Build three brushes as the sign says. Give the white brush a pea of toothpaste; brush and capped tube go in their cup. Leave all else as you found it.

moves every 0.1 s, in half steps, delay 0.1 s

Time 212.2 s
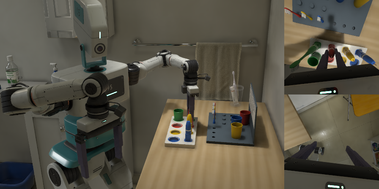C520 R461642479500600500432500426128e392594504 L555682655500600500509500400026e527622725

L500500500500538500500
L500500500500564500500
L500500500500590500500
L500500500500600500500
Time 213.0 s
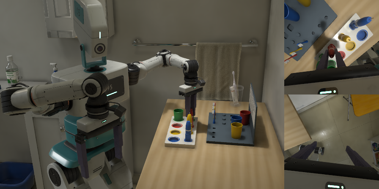C520 R461643479500600500432500426128e392594504 L555682655500600500422500438032e527621725

L500500500500502500500
L500500500500502500500
L500500500500502500500
hold
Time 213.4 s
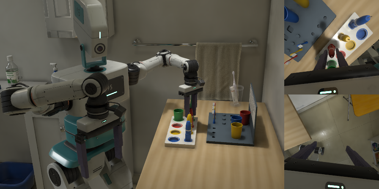C520 R461643479500600500432500426128e392594504 L555682655500600500421500439036e527621725

hold
L500500500500456500500
L500500500501410502500
L500500500501396502500
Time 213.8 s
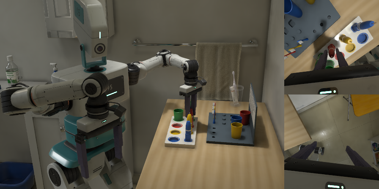C520 R461643479500600500432500426128e392594504 L555682656500600500437500423036e527621725

L500500500500394500500
L500500500500394500500
L500500500500394500500
L500500497500394500500
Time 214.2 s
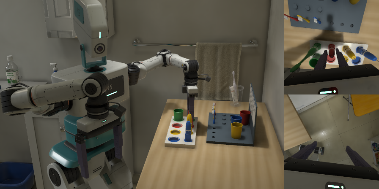C520 R460642479500600500432500426128e392594504 L555682656499600500512500401036e527621725

L500500500500394500500
L500500500500394500500
L500500500500394500500e501506502
L500500500500394500500
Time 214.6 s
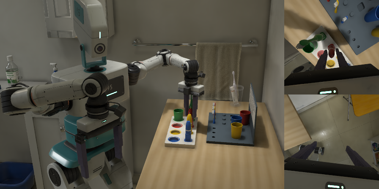C520 R460643479500600500432500426128e392594504 L555682655500600500581500441036e527620725

L500500500500394500500
L500500500500394500500
L500500500500394500500
L500500500500394500500
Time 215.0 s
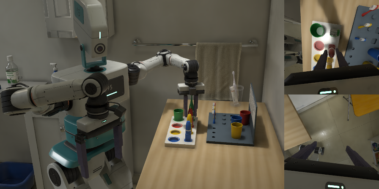C520 R460643479500600500432500426128e392594504 L555682655500600500598500518036e527621725

L500500500500394500500
L500500500500394500500
L500500500500394500500
L500500500500394500500
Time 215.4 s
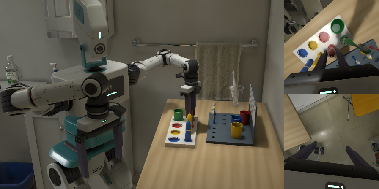C520 R461642479500600500432500426128e392594504 L555682655500600500555500584036e527620725

L500500500500400500464e501506502
L500500500500434500500
L500500500500472500500
hold
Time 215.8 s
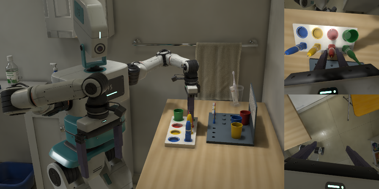C520 R461642479500600500432500426128e392594504 L555682655500600500498500600036e527621725

hold
hold
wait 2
L500500500500538500500
L500500500500578500500
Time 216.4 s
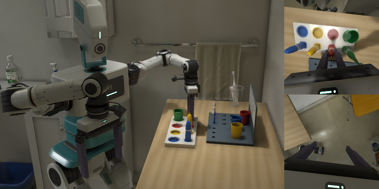C520 R461643479500600500432500426128e392594504 L555682655500600500496500600026e527621725

L500500500500590500500
L500500500500590500500
L500500500500592500500
L500500500500592500500
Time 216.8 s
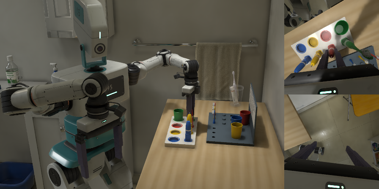C520 R461643479500600500432500426128e392594504 L555682655499600500557500582026e527621725

L500500500500590500500
L500500500500590500500
L500500500500592500500
L500500500500592500500
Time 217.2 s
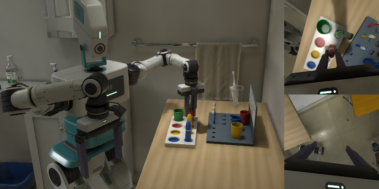C520 R461643479500600500432500426128e392594504 L555682655499600500596501527026e527620725

L500500500499590498500
L500500500499588498500e500504500
L500500500500572500500
L502500499500554500500
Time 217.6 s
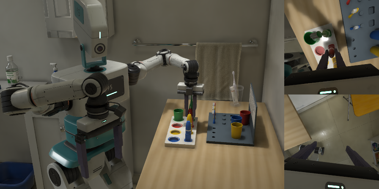C520 R460643479500600500432500426128e392594504 L555682656500600500591500459026e527621725

L502500499500546500500
L500500500500546500500
L500500500500546500500
L500500500500544500500
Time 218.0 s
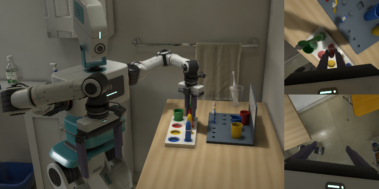C520 R461643479500600500432500426128e392594504 L555682655500600500569501427026e527621725

L500500500500544500500
L500500500500544500500
L500500500499546498500
L500500500500546500500
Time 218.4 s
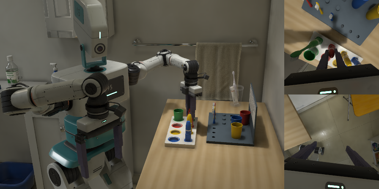C520 R461643479500600500432500426128e392594504 L555682655500600501540501408026e527621725

L500500500500546500500
L500500500500544500500
L500500500500532500500
L500500500500520500500
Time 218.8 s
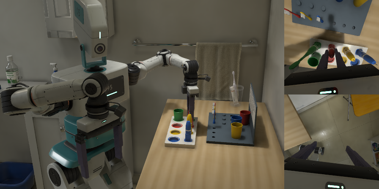C520 R461643479500600500432500426128e392594504 L555683656500600500507500400026e527621725

L500500500500500500500
hold
hold
hold
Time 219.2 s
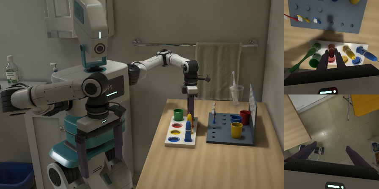C520 R461643479500600500432500426128e392594504 L555683655500600500502500400026e527621725

hold
L500500500500502500500
L500500500500516500500
L500500500500530500500
L500500500500536500500
L500500500500538500500
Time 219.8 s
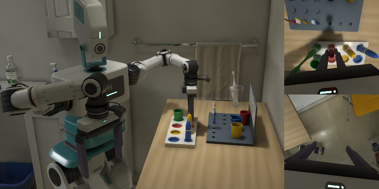C520 R461643479500600500432500426128e392594504 L555683655500600500492500400026e527621725

L500500500500536500500
L500500500500530500500
L500500500500518500500
hold
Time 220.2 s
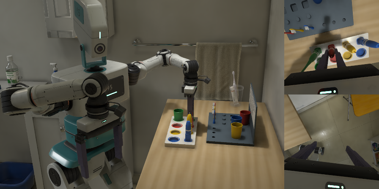C520 R461643479500600500432500426128e392594504 L555683655500600500468500405027e527620725

hold
L500500500500486500500
L500500500500474500514
L500500500500478500500
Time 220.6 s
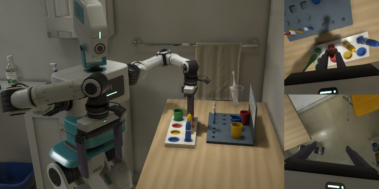C520 R461643479500600500432500426128e392594504 L555682655500600500470500405026e527620725

L500500500500490500500
L500500500500496500500
hold
hold
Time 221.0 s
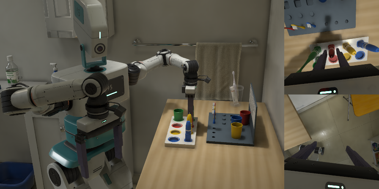C520 R461643479500600500432500426128e392594504 L555683655500600500480500402040e527620725

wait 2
L500472500
L500442500500498500500
L498420494500486500500
L497414487500468500500
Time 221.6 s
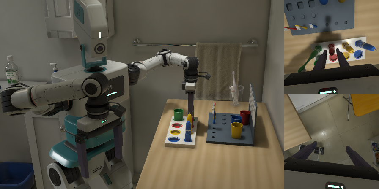C520 R461643479500600500432500426128e392594504 L555676656500600500481500402040e528620724

L496444480500448500500
L495478476501434502500
L495496473501426502500
L495500473500426500500
